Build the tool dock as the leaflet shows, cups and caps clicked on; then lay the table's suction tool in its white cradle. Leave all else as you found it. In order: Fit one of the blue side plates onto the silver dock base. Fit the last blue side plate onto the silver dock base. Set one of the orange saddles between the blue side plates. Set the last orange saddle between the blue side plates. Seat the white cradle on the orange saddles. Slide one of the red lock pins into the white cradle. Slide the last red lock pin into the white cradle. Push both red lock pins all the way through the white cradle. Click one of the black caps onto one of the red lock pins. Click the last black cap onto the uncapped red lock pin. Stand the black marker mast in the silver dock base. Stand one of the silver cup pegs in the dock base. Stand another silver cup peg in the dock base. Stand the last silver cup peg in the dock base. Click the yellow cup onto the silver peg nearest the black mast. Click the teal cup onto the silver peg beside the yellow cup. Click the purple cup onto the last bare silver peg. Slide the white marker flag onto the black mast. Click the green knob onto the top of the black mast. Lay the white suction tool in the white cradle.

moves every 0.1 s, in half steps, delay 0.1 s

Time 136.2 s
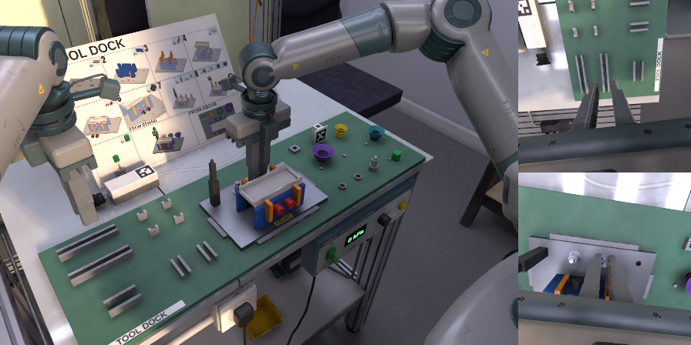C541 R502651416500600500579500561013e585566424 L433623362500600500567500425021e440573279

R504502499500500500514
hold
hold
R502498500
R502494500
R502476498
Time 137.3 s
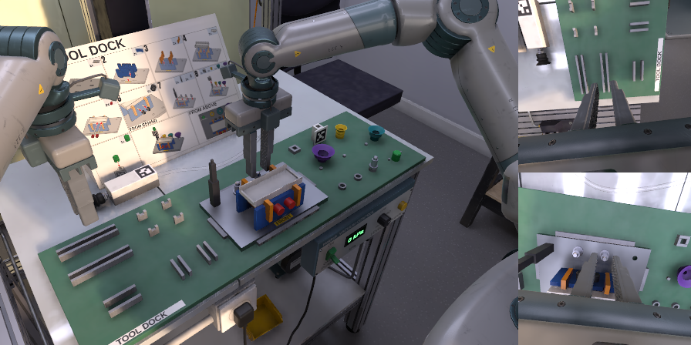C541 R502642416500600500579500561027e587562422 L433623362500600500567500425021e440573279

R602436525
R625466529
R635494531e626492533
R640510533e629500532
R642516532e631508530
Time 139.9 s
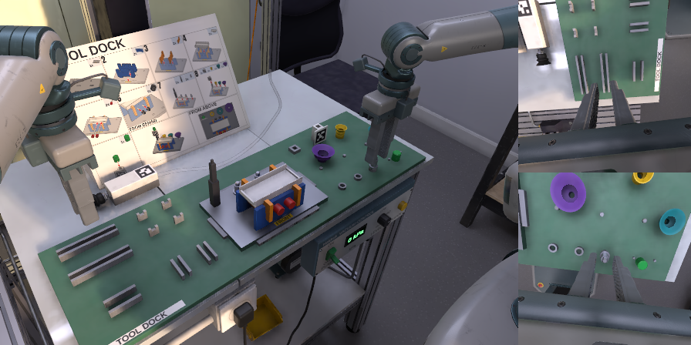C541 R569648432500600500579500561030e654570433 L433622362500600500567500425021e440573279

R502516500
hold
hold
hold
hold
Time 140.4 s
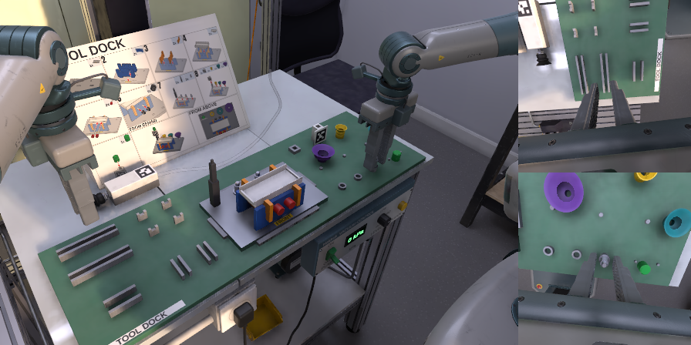C541 R569651433500600500579500561030e654574436 L433622362500600500567500425021e440573279

R502498498500500500470
hold
hold
hold
R502488500
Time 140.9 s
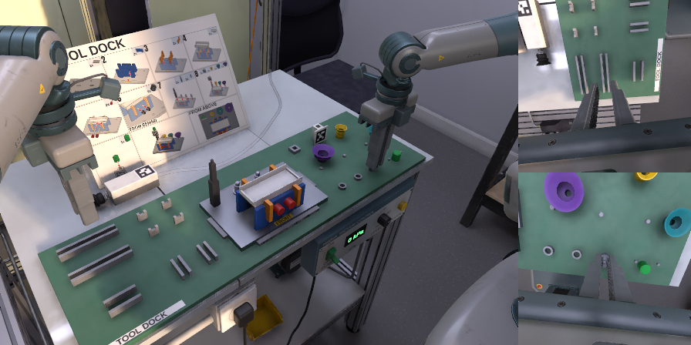C541 R569651433500600500579500561013e654574436 L433622362500600500567500425021e440573279

R502468500
R485452496
R456444491
R421450487
R390464485e387458493
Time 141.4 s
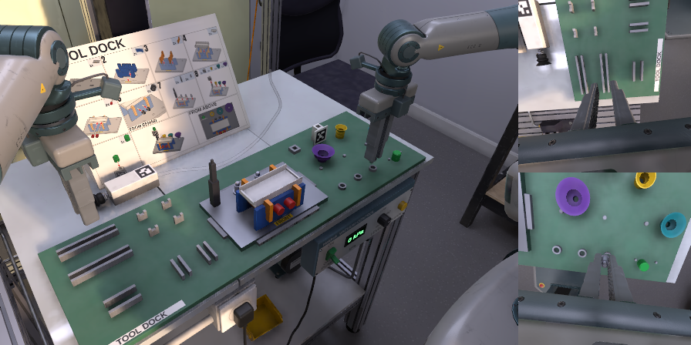C541 R566644432500600500579500561013e652572435 L433622362500600500567500425021e440573279

R371480482e369464494
R363490481e361474492
R360496480e360482490
R360498480
R364500479
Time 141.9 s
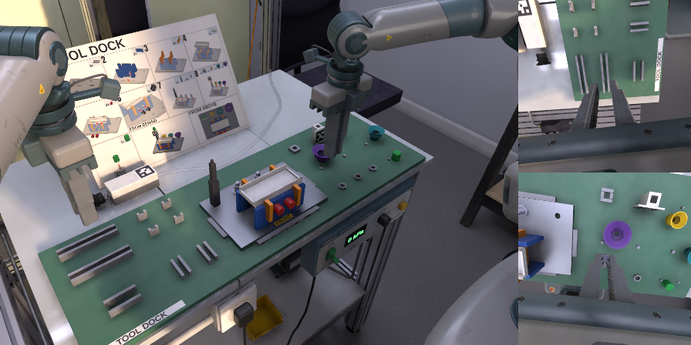C541 R541641429501600500579499561013e628565434 L433623362500600500567500425021e440573279

R371502482
R388510485
R410520487
R439528490
R469528495
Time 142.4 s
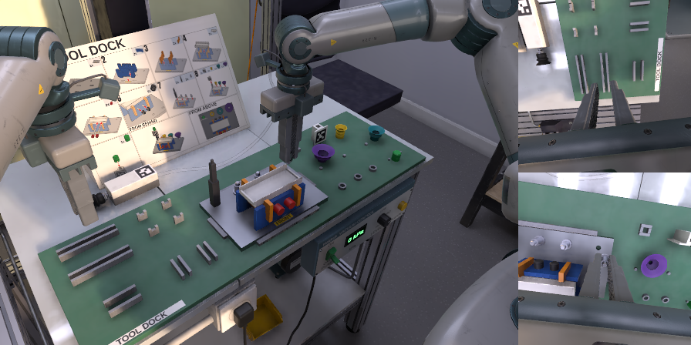C541 R517643426501600500579499561013e603565431 L433623362500600500567500425021e440573279

R487524498
hold
hold
hold
hold
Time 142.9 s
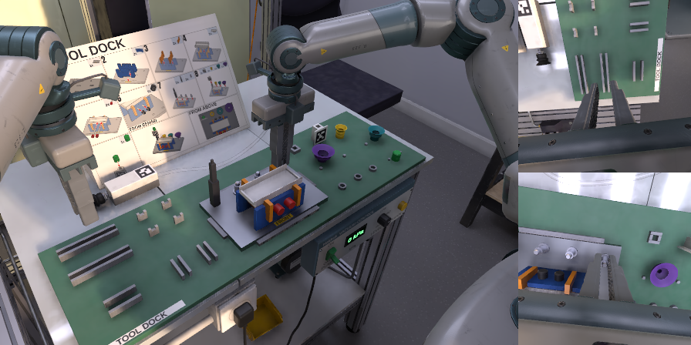C541 R514647426500600500579500561013e599568431 L433623362500600500567500425021e440573279

hold
hold
R504498499
R506498501
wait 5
R502502500
R502506500
R502510500
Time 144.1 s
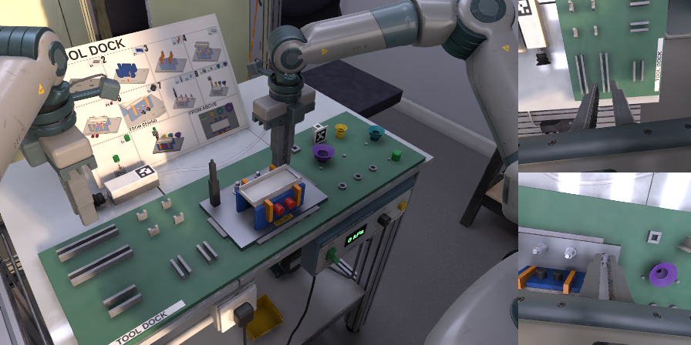C541 R515647426500600500579500561013e599568431 L433623362500600500567500425021e440573279

R502512500
R502512500
R502512500
R504512497
R504512497
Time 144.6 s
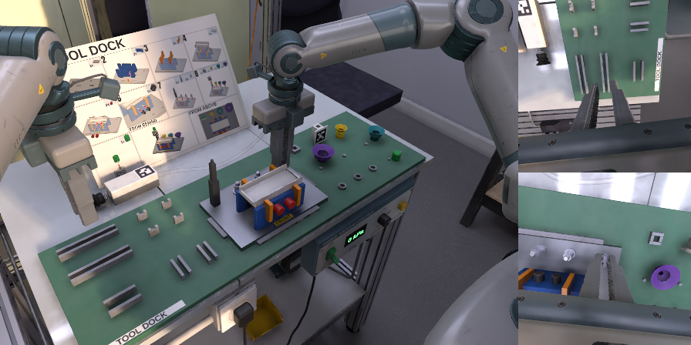C541 R514649426500600500579500561013e599569432 L433623362500600500567500425021e440573279

hold
hold
hold
R504502499500500500514
hold
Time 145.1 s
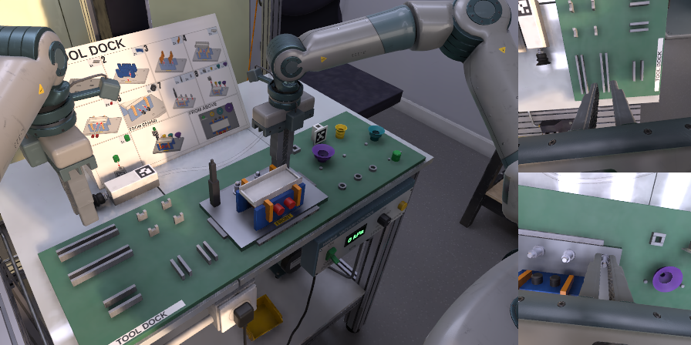C541 R514651426500600500579500561013e599569432 L433623362500600500567500425021e440573278

R502500500
hold
R502494500
R502476500e499490492
R504454501500498500500e504482489
R514430510500496500500e516478489
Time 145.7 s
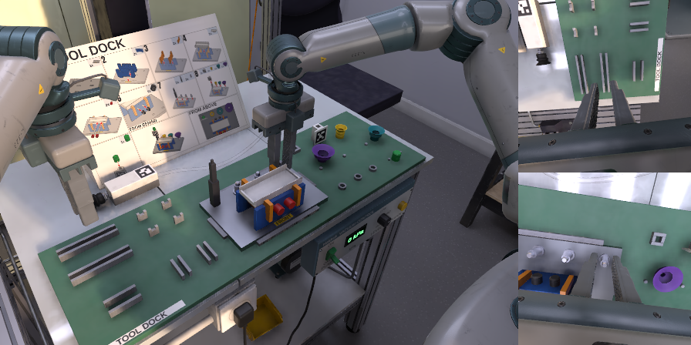C541 R514651426500600500579500561027e599569432 L433623362500600500567500425021e440573278

R528422523500492500500e532480495
R556434551500490500500
R580456575500490500519
R600480594500490500500
R607496601500490500500
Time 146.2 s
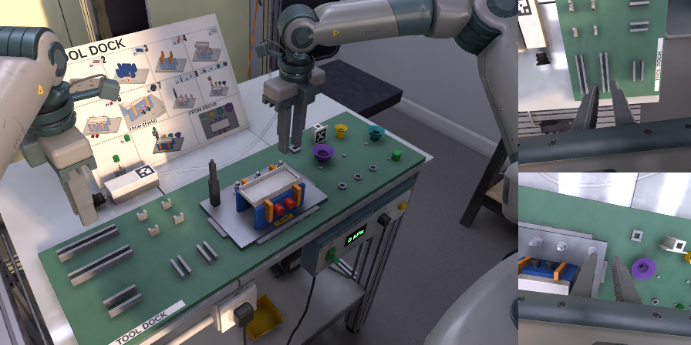C541 R521638433500600500576500565041e607565432 L433623362500600500567500425021e440573279

R609506603500488500500e598532536
R609510603500488500500e593534531
R607512599500490500500e588534525
R602514594500492500500
R585518583500492500500
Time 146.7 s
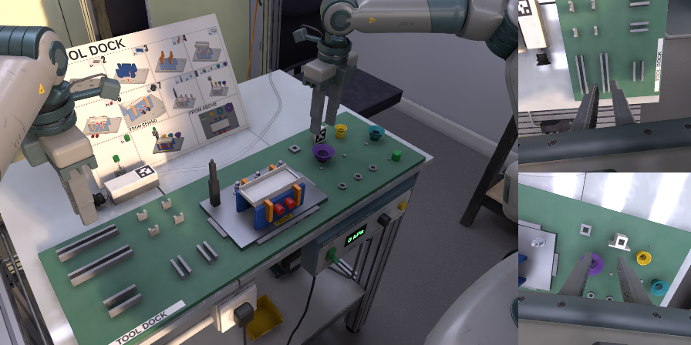C541 R542639453500600500571500571046e627571438 L433623362500600500567500425021e440573278

R570524565502492498500
R546528543502494498500
R526526522
R512518508
R504510501500498500500
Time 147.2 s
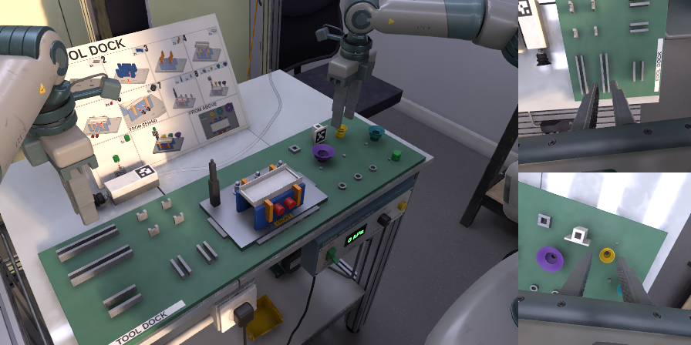C541 R555644465500600500568500574046e637577441 L433622362500600500567500425021e440573279

hold
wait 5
R500498498
hold
hold
R500512500
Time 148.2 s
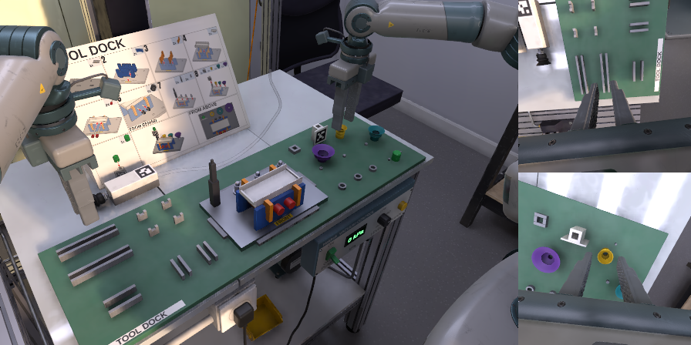C541 R555645465500600500567500574046e637578442 L433622362500600500567500425021e440573279

R500524500
R500530500
R500528502
R500518500
hold
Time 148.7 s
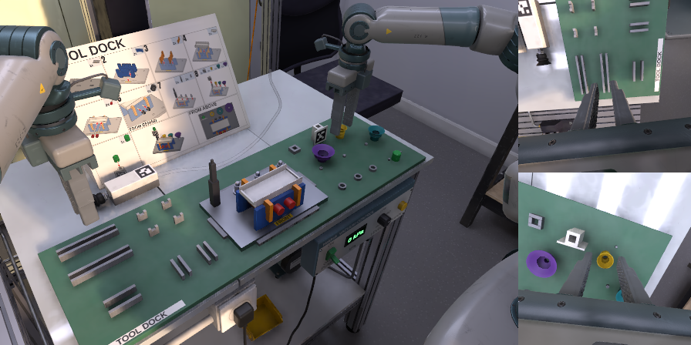C541 R555650466500600500567500574046e637580443 L433622362500600500567500425021e440573279

hold
hold
R502498498500500500474
hold
hold
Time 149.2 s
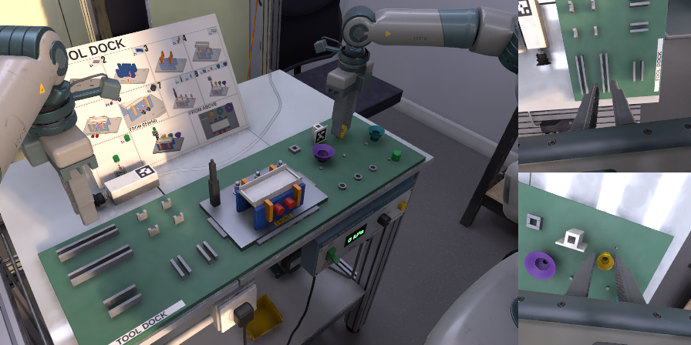C541 R555650466500600500567500574028e637581443 L433622362500600500567500425021e440573279

hold
R502496500
R502478500
R499456496e492480489
R487428486500500500495e481464483
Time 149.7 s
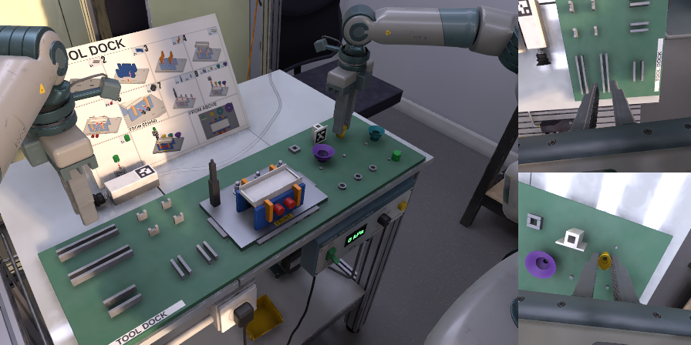C541 R555649466500600500567500574023e637580443 L433623362500600500567500425021e440573279

R473410472
R449416450
R427436428
R410462412
R400480406e408468475
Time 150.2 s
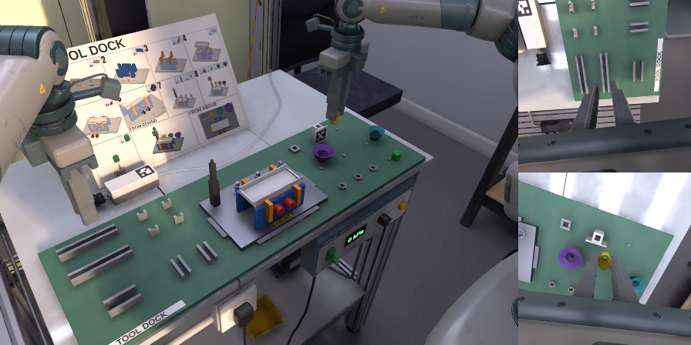C541 R546635458500600500567500574022e631572439 L433622362500600500567500425021e440573278

R398492402e406472472
R398496402500500502500
R397496400
R397496400
R398498402
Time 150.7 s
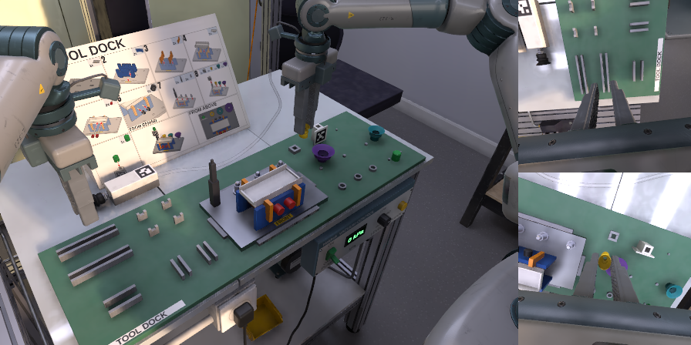C541 R525633439500600500567499574022e612566433 L433623362500600500567500425021e440573279

R398496402
R398498402e392490452
R398498402
R402500405
R410504412
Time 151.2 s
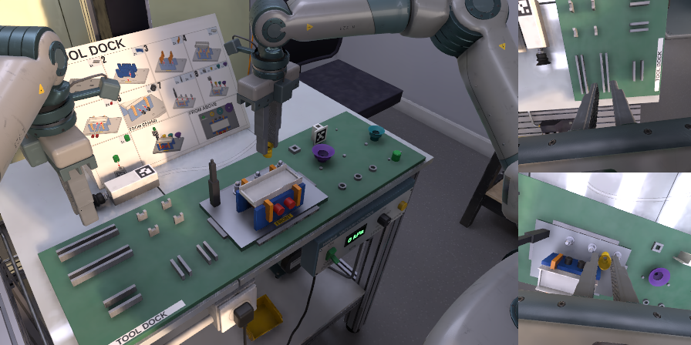C541 R504633420500600500567500574022e592564425 L433623362500600500567500425021e440573279

R427514428
R444524447
R468528467
R485526482
R497518492
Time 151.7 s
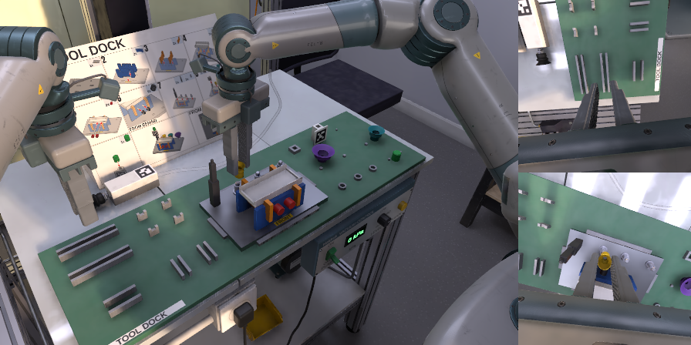C541 R491637408500600500567500574023e577565418 L433623362500600500567500425021e440573279

R502510498
hold
R502500500500500500490
R502498500500500500490
hold
hold
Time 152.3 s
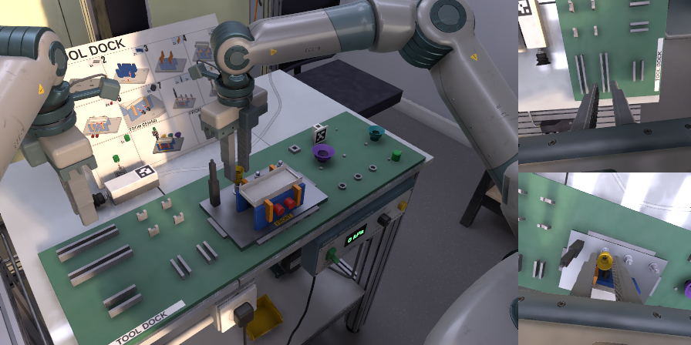C541 R491639408500600500567500574028e576566418 L433623362500600500567500425021e440573279

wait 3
R504498501
hold
hold
R504500499
R504504499
R504508499
R504512499
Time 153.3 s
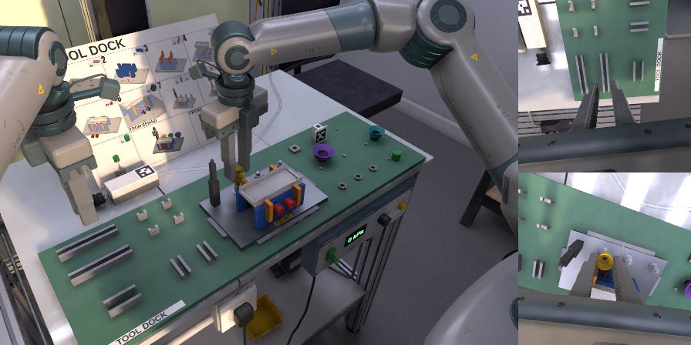C541 R491639408500600500567500574028e576566418 L433623362500600500567500425021e440573279

R504512499
R504512499
R504512499
R504516499
R502514500
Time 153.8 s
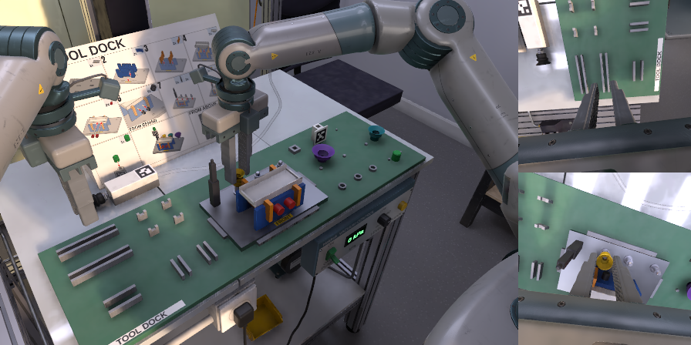C541 R491641408500600500567500574028e576567419 L433622362500600500567500425021e440573279

R502516502
R502518502
R502522502
R504524501
hold
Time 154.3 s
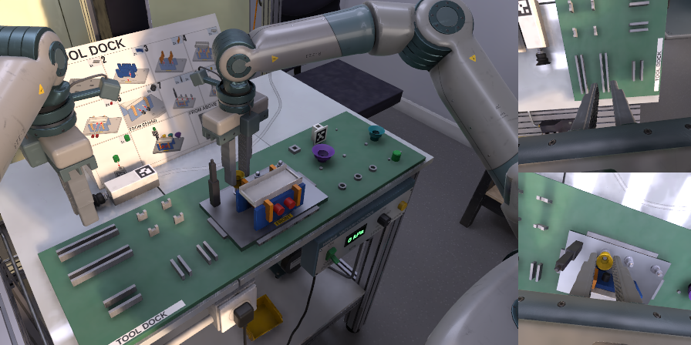C541 R491642408499600500567500574028e576567419 L433622362500600500567500425021e440573279

R502500502500500500500
hold
hold
hold
hold
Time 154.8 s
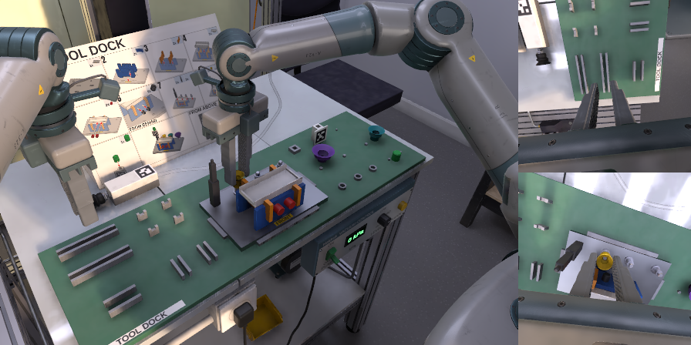C541 R491642408499600499567501574028e576568419 L433623362500600500567500425021e440573279

hold
R504500501502500500510
R504500501502500498508
hold
R504484499
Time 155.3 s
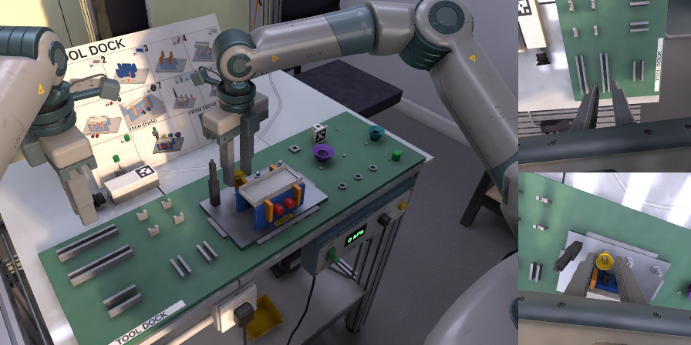C541 R491642408500600500567500574036e576568419 L433623362500600500567500425021e440573279

R504464499
R522446510500502500500
R550438528500506500521
R580450549
R603470565500506500500
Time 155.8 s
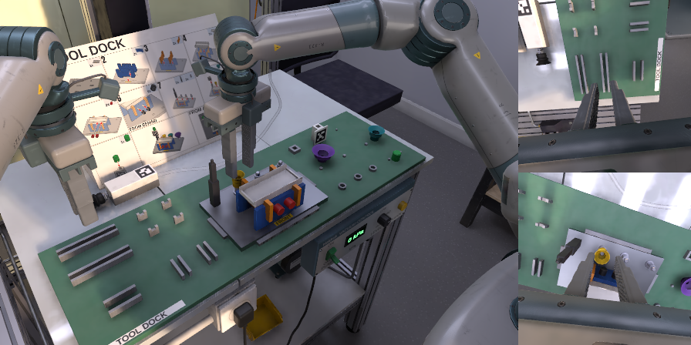C541 R493636410500600500568500574036e579565419 L433623362500600500567500425021e440573279

R614490574500506500500
R621504574500506500500e614500551
R621510574500506500500e616504547
R622512574500506500500e615508543
R623512576500506500500
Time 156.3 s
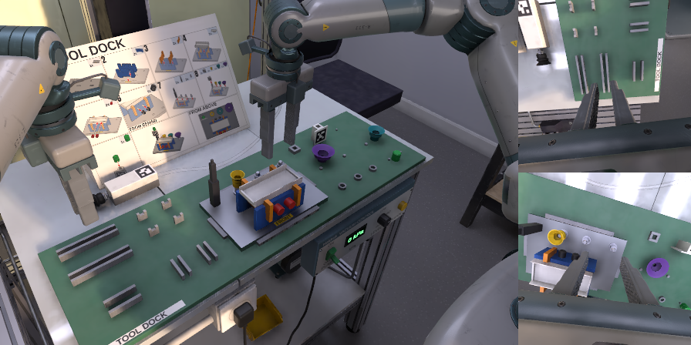C541 R515633423500600500571500571057e601563428 L433623362500600500567500425021e440573279

R623512576500506498500
R621512576500508498500
R621512576
R621514574500506500500e610530524
R623514576500506500500e609532518
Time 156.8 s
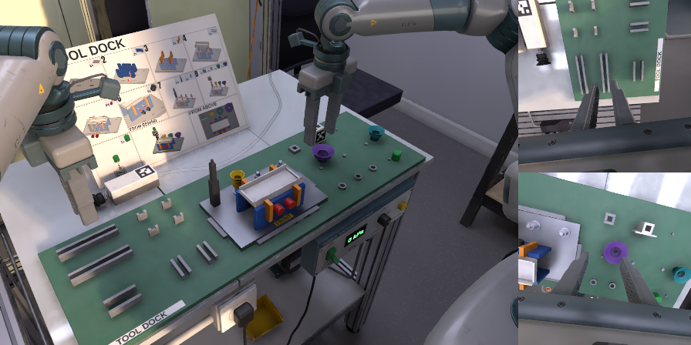C541 R538636438499600500574500567057e624567435 L433623362500600500567500425021e440573279

R621514574500506498500e606534514
R621512574500506498500e601538511
R616514573500506498500e597540508
R614516570500506498500
R600520562500506500500
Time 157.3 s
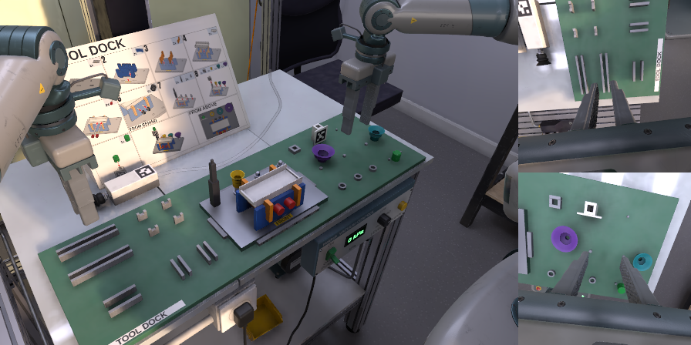C541 R562639453500600500576501564057e646574438 L433622362500600500567500425021e440573279

R582524551
R557526535502504500500
R534526519
R516520507
R506512501
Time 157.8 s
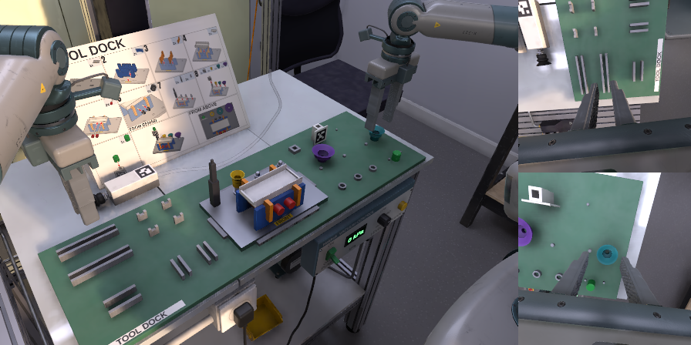C541 R577643463499600500578501562057e659581438 L433622362500600500567500425021e440573279

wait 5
R500498498
hold
R498498498
hold
hold
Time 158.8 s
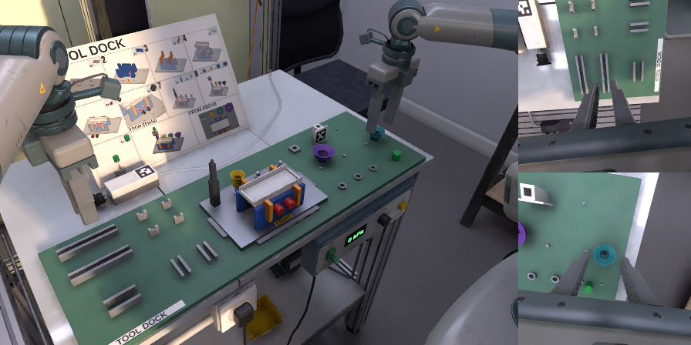C541 R578645463500600500579500562057e660582438 L433622362500600500567500425021e440573279

hold
R500512498
R498526500
R498532502
R498528502
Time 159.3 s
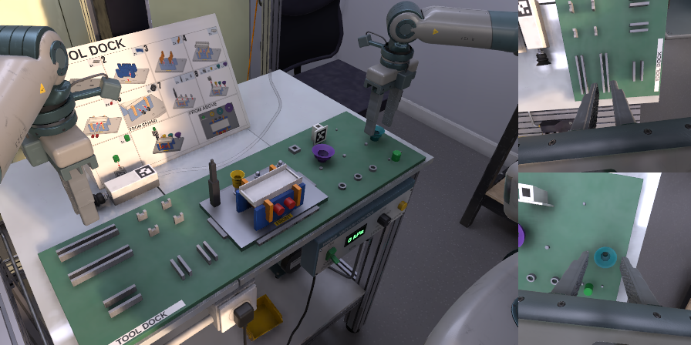C541 R577648463500600500579500562057e659583439 L433622362500600500567500425021e440573279

R500516500500502500500
hold
hold
hold
R500500500500500500474
hold
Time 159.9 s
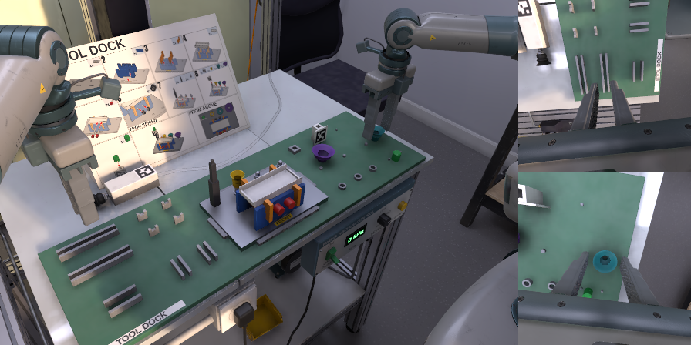C541 R577651464500600500579500561057e659584440 L433622362500600500567500425021e440573279

hold
R502498498
R502496498e496494499
R502478498e495486495
R497460494e488478492
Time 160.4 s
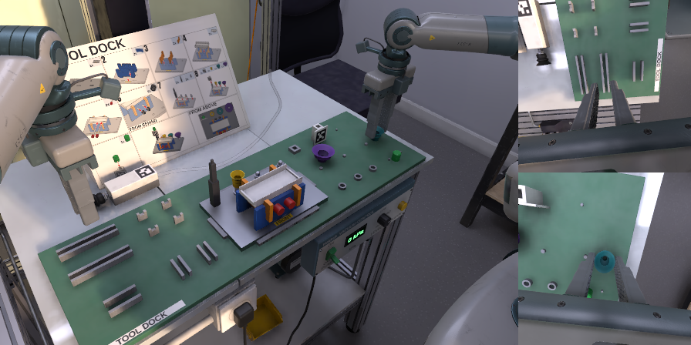C541 R577651464500600500579500561035e659584440 L433622362500600500567500425021e440573279

R472444480500500500496e468466493
R443440463e444458493
R415450444e420452496
R399464430e406454496
R387476424e398456495
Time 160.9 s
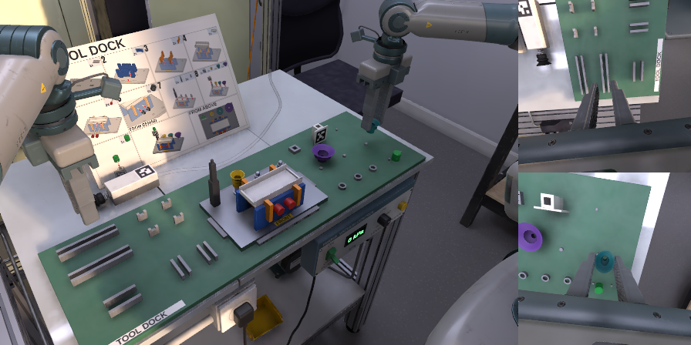C541 R570642460500600500579500561033e653577438 L433622362500600500567500425021e440573279

R385482423e391460493
R383484423
R383484423
R383486421
R383486421
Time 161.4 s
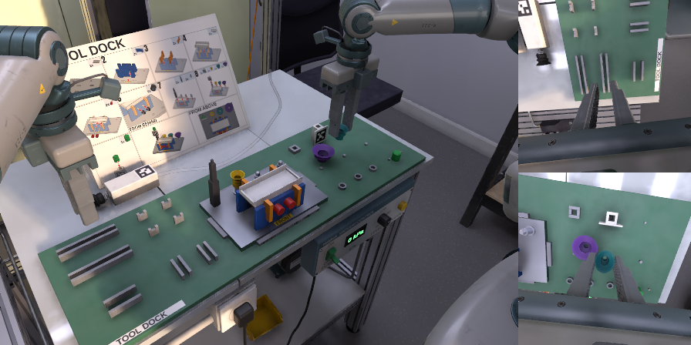C541 R547638445501600500579499561033e632569436 L433623362500600500567500425021e440573279

R385486421e381476472
R385486423e380478466
R385484423e381480460
R385486423
R390488426
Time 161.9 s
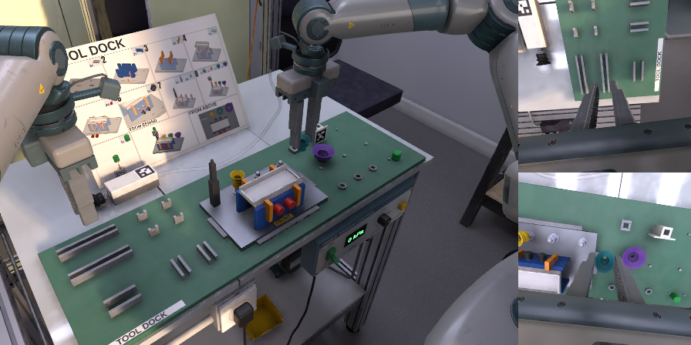C541 R524635430501600500579499561033e609564431 L433623362500600500567500425021e440573279

R397494431
R417506443
R438518456
R463524474
R483526487
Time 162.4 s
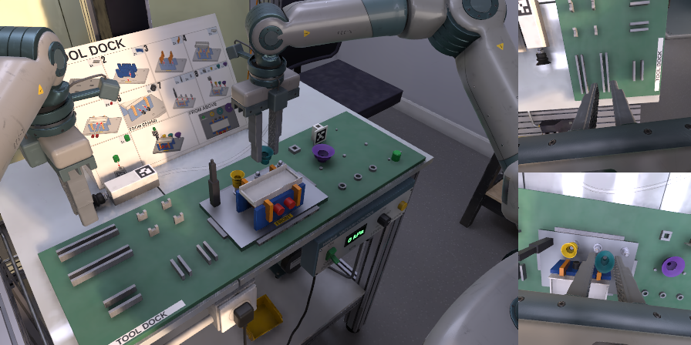C541 R504635418501600500579499561033e589563424 L433623362500600500567500425021e440573279

R495518495
hold
hold
hold
hold
